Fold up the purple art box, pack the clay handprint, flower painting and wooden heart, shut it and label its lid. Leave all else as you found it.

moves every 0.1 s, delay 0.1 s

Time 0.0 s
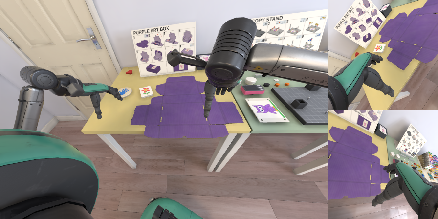C546 R534564316500600500547500588096t515488623i521606624m504606625r487607622l472604602e594528250 L435573332499600501453500412096t515512623i521394624m504394625r487393622l472396602e394577251 E529534

hold
R500501500
Re500497498 L500501500e500497496
R500501500e499494496 Le501493493
Re498490494 Le501489490
Re498489493 Le501487488
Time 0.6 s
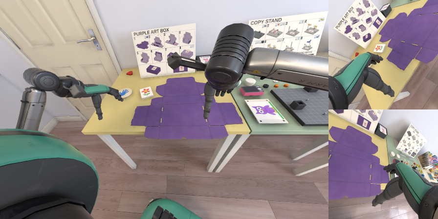C545 R534567317500600500548500588096t515488623i521606624m504606625r487607622l472604602e595528250 L436577333499600501453500412096t515512623i521394624m504394625r487393622l472396602e395577250 E529534

Re498487493 Le501485487
Re497486493 Le501484487
Re497485493 Le502483488
Re497485493 L500500500e502483488
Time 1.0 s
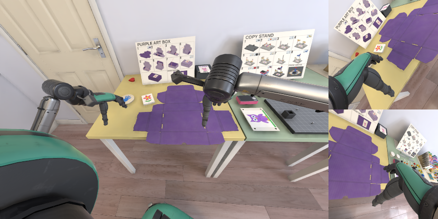C543 R537577321500600500548500588096t515488623i521606624m504606625r487607622l472604602e595532251 L438587337499600500452500412096t515512623i521394624m504394625r487393622l472396602e397581249 E529534

R500500500e497487494 Le501484490
Re497489495 L501499499e501487491
R500500500e498491496 Le501490493
R500499500e498493497
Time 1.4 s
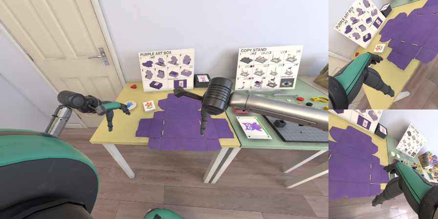C541 R539587325500600500548500588096t515488623i521606624m504606625r487607622l472604602e596536252 L440596341499600500452500412096t515512623i521394624m504394625r487393622l472396602e400584250 E529534

R500499499
L500499500
hold
hold
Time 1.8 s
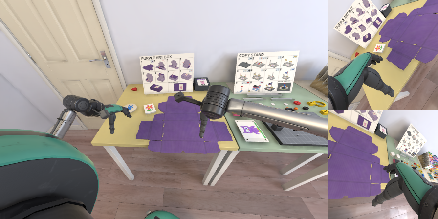C541 R539589325500600500548500588096t515488623i521606624m504606625r487607622l472604602e596538252 L441598342499600500452500412096t515512623i521394624m504394625r487393622l472396602e400585250 E529534

hold
hold
R500499500 B502501505
B506503516
B512506533
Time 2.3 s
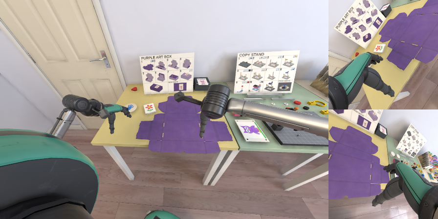C541 R539588325500600500548500588096t515488623i521606624m504606625r487607622l472604602e596538254 L441598342499600501452500412096t515512623i521394624m504394625r487393622l472396602e400585250 E529534

B518508548
B523511560
B526513568
B527514572
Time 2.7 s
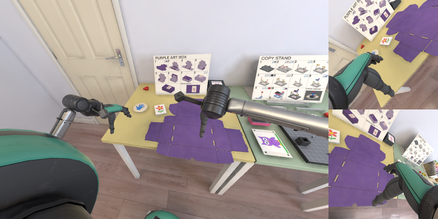C541 R539589325500600500548500588096t515488623i521606624m504606625r487607622l472604602e595538256 L441598342499600501452500412096t515512623i521394624m504394625r487393622l472396602e399585249 E529534

B526513571
B524512566
B521510557
B517508545
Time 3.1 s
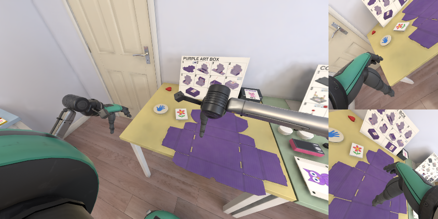C541 R539589325500600500548500588096t515488623i521606624m504606625r487607622l472604602e595538255 L441598341499600500452500412096t515512623i521394624m504394625r487393622l472396602e400585249 E529534

B511505529
B505502513
hold
hold
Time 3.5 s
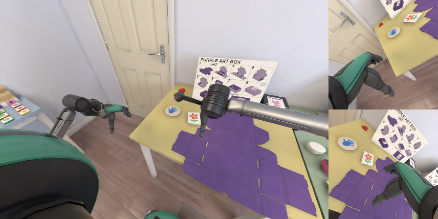C541 R539589325500600499548500588096t515488623i521606624m504606625r487607622l472604602e596538251 L441598341499600500452500412096t515512623i521394624m504394625r487393622l472396602e400585249 E529534

hold
hold
hold
E491503
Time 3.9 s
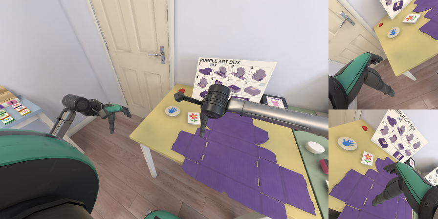C541 R539589325500600500548500588096t515488623i521606624m504606625r487607622l472604602e596538252 L441598342499600500452500412096t515512623i521394624m504394625r487393622l472396602e400585250 E529534

E468512
E436524
E410534
E402537
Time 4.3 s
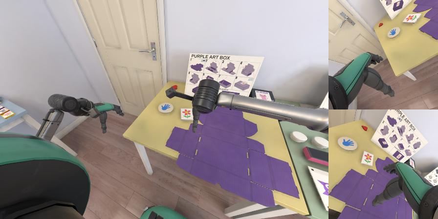C545 R524587330500600500534500594096t515488623i521606624m504606625r487607622l472604602e591536267 L424596332499600500466500406096t515512623i521394624m504394625r487393622l472396602e398583235 E520537

E415532
E446520
hold
hold
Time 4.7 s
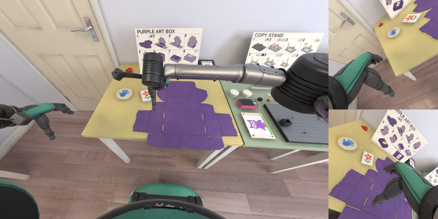C552 R488584334500600500502500600096t515488623i521606624m504606625r487607622l472604602e572533295 L393593303499600500498500400096t515512623i521394624m504394625r487393622l472396602e400580203 E501545

hold
hold
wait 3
R500501499499500501500
R499503497497500502500
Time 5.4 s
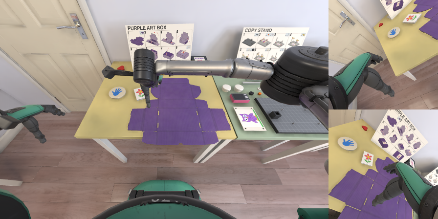C553 R486584334500600500500500600096t515488623i521606624m504606625r487607622l472604602e571533297 L392593301499600500500500400096t515512623i521394624m504394625r487393622l472396602e400580201 E500545

R498506494494501505500e504502499
R497508490491502507500e505502499
R495510487488502510500e508504498
R493511484486503513500e510507497
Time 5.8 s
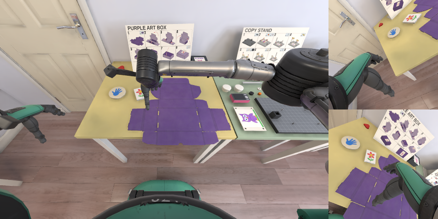C553 R485586330492599490502510599096t515488623i521606624m504606625r487607622l472604602e574534296 L392593301499600500500500400096t515512623i521394624m504394625r487393622l472396602e400580201 E500545

R492510481483505515500e513508496
R491508477480506517500e514509495
R490505476477508520500e516509494
R488500476474511523500e518510492
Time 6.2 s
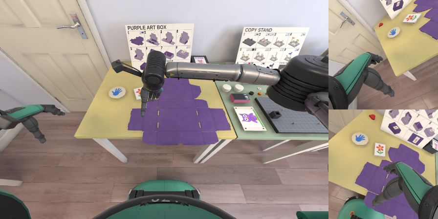C553 R481590322473591470503532595096t515488623i521606624m504606625r487607622l472604602e577537295 L392593301499600500500500400096t515512623i521394624m504394625r487393622l472396602e400580201 E500545

R487495476471514525500e519511491
R487487480470516526500e520511490
R488480485468519527500e521512488
R490473493465523529500e522512486
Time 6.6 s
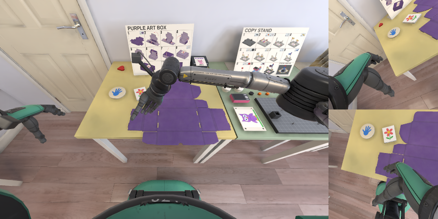C553 R473586311433552447501572570096t515488623i521606624m504606625r487607622l472604602e587543290 L392593301499600500500500400096t515512623i521394624m504394625r487393622l472396602e400580201 E500545

R494468504463526529500e523511485
R501465516462529529500e524513483
R510464528460532529500e525511481
R520467539459534529500e524510480
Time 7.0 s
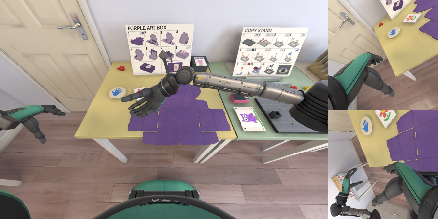C553 R471570315405493468484595526096t515488623i521606624m504606625r487607622l472604602e597547283 L392593301499600500500500400096t515512623i521394624m504394625r487393622l472396602e400580201 E500545

R530472550458537529500e523509479
R540480557456539529500e522509478
R550488561455540529500e520509478
R557496560454540529500e516510479
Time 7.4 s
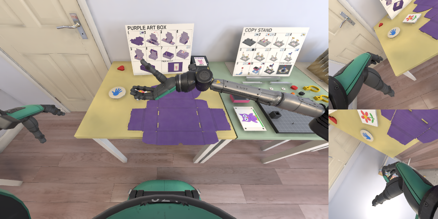C553 R484558338419455537447584486096t515488623i521606624m504606625r487607622l472604602e606550274 L392593301499600500500500400096t515512623i521394624m504394625r487393622l472396602e400580201 E500545

R560502555453539531500e512511481
R558504547452539535500e507513484
R552505537451538538500e501518488
R543504525452535541500e496522491
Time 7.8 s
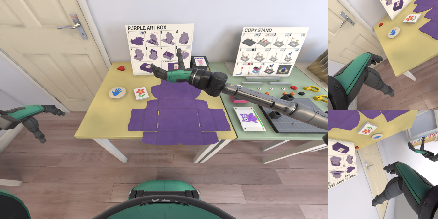C553 R511560363476478595408536485096t515488623i521606624m504606625r487607622l472604602e610555268 L392593301499600500500500400096t515512623i521394624m504394625r487393622l472396602e400580201 E500545

R536506513455531542500e493524493
R536512505458529539500e492524491
R541520498460527533500e494522488
R549529493461526527500e498518484
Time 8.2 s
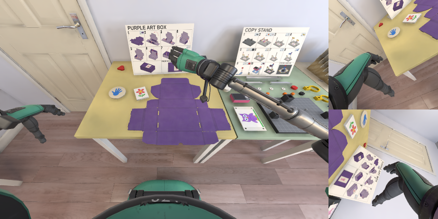C553 R529566368515540590405482524096t515488623i521606624m504606625r487607622l472604602e608564264 L392593301499600500500500400096t515512623i521394624m504394625r487393622l472396602e400580201 E500545

R556538486462524520500e503515481
R560542479464522515500e507510479
R561541473466519510500e510505478
R559536468468516508500e511501478
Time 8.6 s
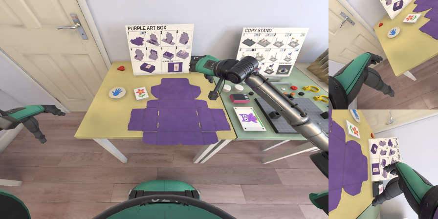C553 R552584359521585549426481564096t515488623i521606624m504606625r487607622l472604602e610568255 L392593301499600500500500400096t515512623i521394624m504394625r487393622l472396602e400580201 E500545

R555530465471513506500e512499479
R548524464474510505500e511497481
R540517466477508504500e510496484
R533510470481506503500e508494487
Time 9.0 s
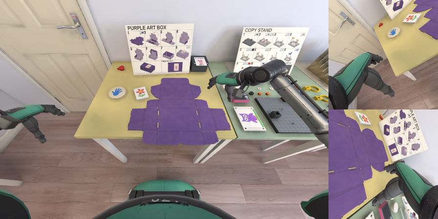C553 R574596343517598508439504579096t515488623i521606624m504606625r487607622l472604602e615567246 L392593301499600500500500400096t515512623i521394624m504394625r487393622l472396602e400580201 E500545

R526507474485504503500e506495490
R520503479488503502500e505496492
R514502485491502502500
R508500491494501501500
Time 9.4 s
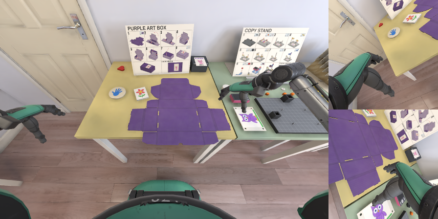C553 R584599332513598487443518580096t515488623i521606624m504606625r487607622l472604602e618566243 L392593301499600500500500400096t515512623i521394624m504394625r487393622l472396602e400580201 E500545

R504500496
hold
hold
L503500502500501500500m500501500r500501500
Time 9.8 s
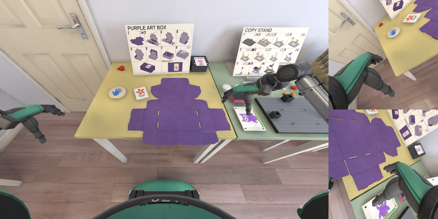C553 R585599330512598483443521580096t515488623i521606624m504606625r487607622l472604602e618565242 L392593301499600500500500400096t515512623i521394624m504394625r487393622l472396602e400580201 E500545

L516502515500507500500t500499500i500503501r500505500l500503502
L530505530500514500500t500491502i500504501m500502500
L538507538500518500500t500498501i500502501m500502500r500502500l500501501
L540507539501519500500t500493502i500503501r500501500l500501501
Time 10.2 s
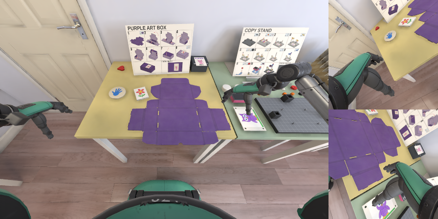C553 R585599330512598483443521580096t515488623i521606624m504606625r487607622l472604602e618565242 L400594309499600500487500401096t515508624i521398625m504395625r488398622l472398604e395578210 E500545

L540506538501519500500t500501500i500501500m500503500
L540505538501519499500
L540505538502519499500
L541506539502519499500
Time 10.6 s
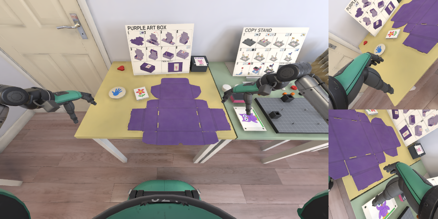C553 R585599330512598483443521580096t515488623i521606624m504606625r487607622l472604602e618565242 L416597325499600500461499408093t515507625i521399625m504398625r488398622l472399604e389574228 E500545

L541506539501519499500e513505550
L541505539501519499500
L542505538502519500500
L541506538502519500500
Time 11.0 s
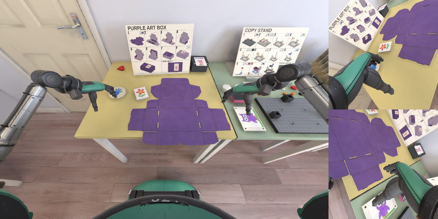C553 R585599330512598483443521580096t515488623i521606624m504606625r487607622l472604602e618565242 L432600341499600500438500422094t515507624i521399625m504398625r488398622l472399604e396576249 E500545

L541506538502519500500
L541505538501519499500
L542505539501519499500
L542506539502518500500
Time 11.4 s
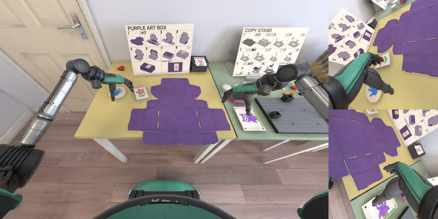C553 R585599330512598483443521580096t515488623i521606624m504606625r487607622l472604602e618565242 L449603357500600501419500441094t515507624i521399625m504398625r488398622l472399604e410574269 E500545

L541506538502518500500
L538505535501518500500
L525502522501512500500
L511500508
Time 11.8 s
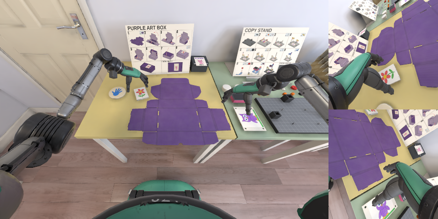C553 R585599330512598483443521580096t515488623i521606624m504606625r487607622l472604602e618565242 L464606372500600501407500463094t515507624i521399625m504398625r488398622l472399604e427565285 E500545

hold
hold
hold
hold
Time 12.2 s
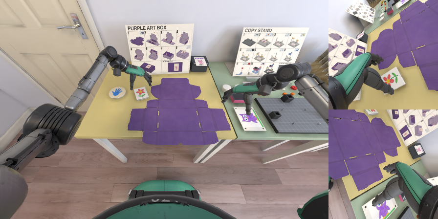C553 R585599330512598483443521580096t515488623i521606624m504606625r487607622l472604602e618565242 L465606373500600502407501464094t515507624i521399625m504398625r488398622l472399604e427565286 E500545

L501500500
L501500500
hold
hold
L494512504500499500500
